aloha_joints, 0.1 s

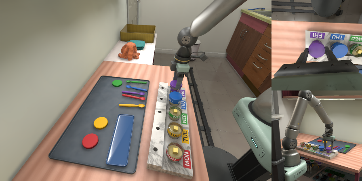R joints 23 18 3 125 -2 37 -23, 416 -134 90, 0 0 -100, -9 100 0, 59. Torso joints 475. Base. Camera 549 442 491, 10 -77 -63, -99 -13 1
[0.397, 0.308, 0.061, 2.183, -0.027, 0.653, -0.403, 0.53, 0.475, 0.000, 0.000, 0.000]

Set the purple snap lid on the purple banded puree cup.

[0.396, 0.321, 0.060, 2.187, -0.028, 0.635, -0.402, 0.50, 0.475, 0.000, 0.000, 0.000]
